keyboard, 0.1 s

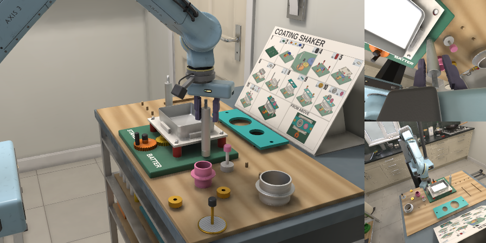R 36 368 940, 0 100 0, 94 0 -35, 32. Camera 1367, -1 38 93, 100 2 0

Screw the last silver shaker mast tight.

> s3 q12
